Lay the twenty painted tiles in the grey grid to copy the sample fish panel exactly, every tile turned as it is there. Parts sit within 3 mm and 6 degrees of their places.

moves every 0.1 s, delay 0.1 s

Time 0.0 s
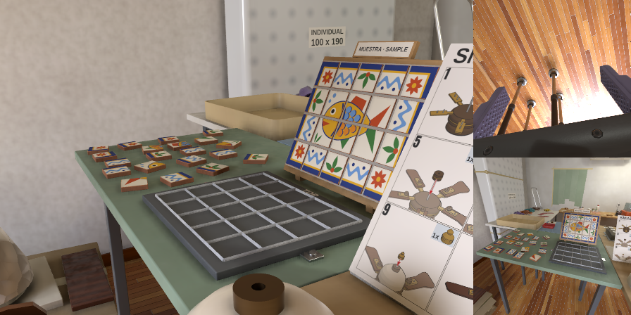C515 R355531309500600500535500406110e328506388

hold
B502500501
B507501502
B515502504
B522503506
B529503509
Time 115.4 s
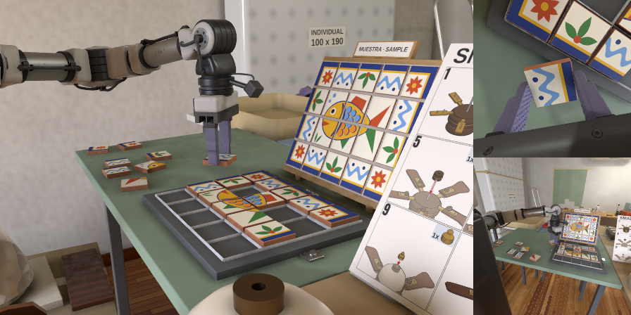C515 R492563457500600500472500404051e425518510

R522500453500484500500e535496468
R522500454500483499500e532496467
R522499454499483499500e530497465
R522499453499484500500e528499462
R522501454500484500500e527499459
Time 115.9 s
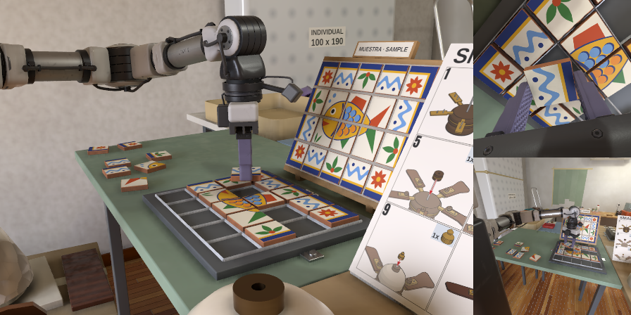C515 R504563432500600500503500400051e443516491

R522501454500484499500e524497459
R522502454500484499500e521496458
R522501455500484500500e519495455
R519502460499484500500
R515502467499485499500
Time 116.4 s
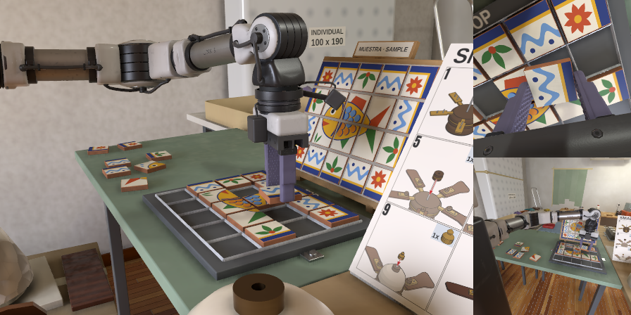C515 R517564407499600500533500406051e454515467

R511502477500489499500
R507501486500493499500
R504500493
R501500498500499500500
hold
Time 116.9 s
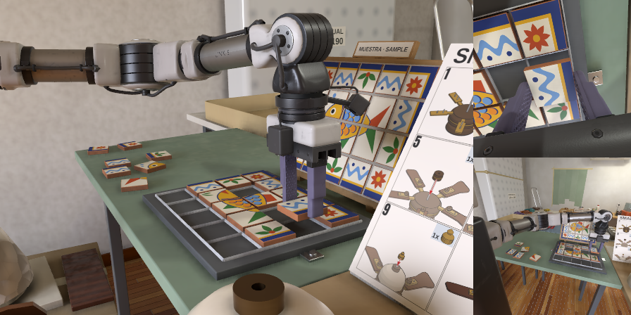C515 R521564398500600500547500412051e457515459

hold
R501505501
R501510501
R500512500
R500511500501500500500
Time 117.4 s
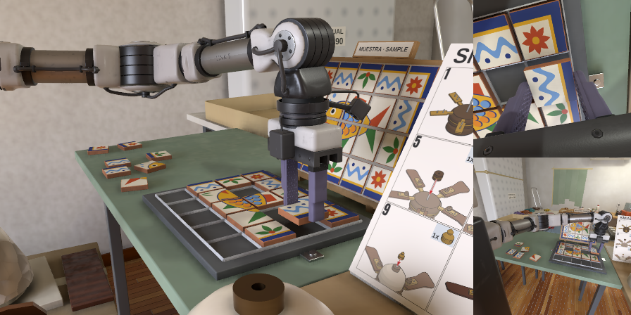C515 R522567398500600500547500412051e456517459

R500509500
R500506500
R500503500
R500501500500500500510
R500501500500500499509
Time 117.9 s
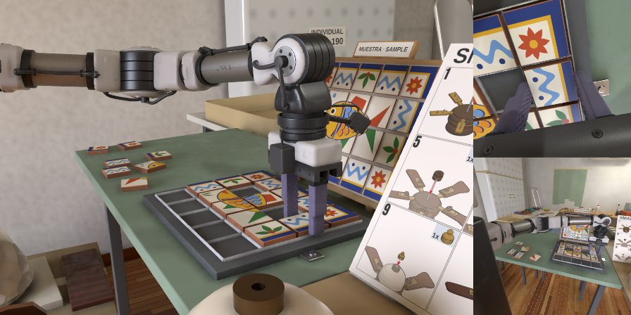C515 R522571398500600501547501412051e456518459

hold
R500501500500500500500
hold
hold
hold
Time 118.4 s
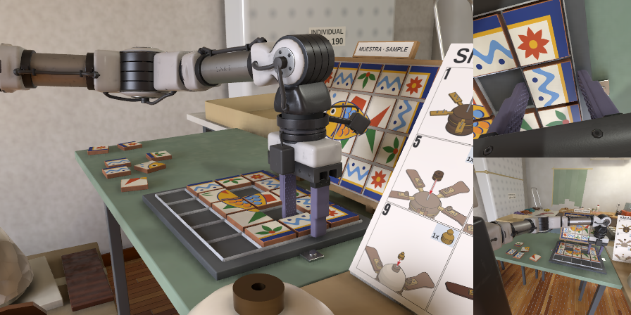C515 R522571398500600501547500412060e456518459

hold
R500492500
R500485502e500488503
R495482508e499489510
R490483516e495493521
R484485525500499500500
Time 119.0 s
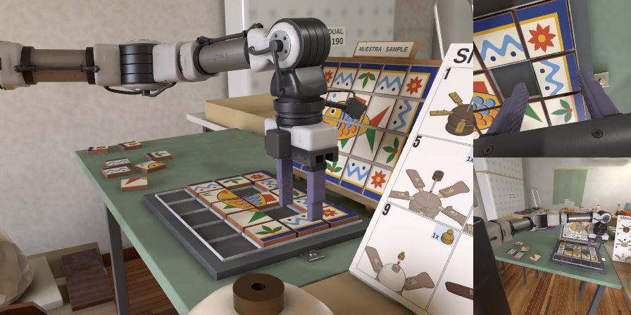C515 R519564401501600501547500412060e455514464

R479489534
R474494540500499501500
R472497544e478502548
R471498545500499501500
R471499546
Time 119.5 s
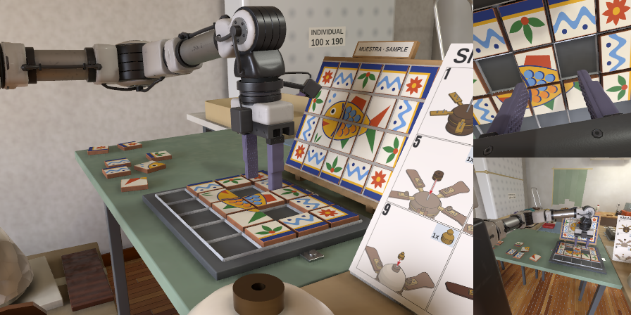C515 R505560423500600501549500413060e445515487

R471500546500499500500e470504542
R471501546e466490543
R471501545500499501500e464489540
R471500545500498501500e462497536
R471500545e460503533
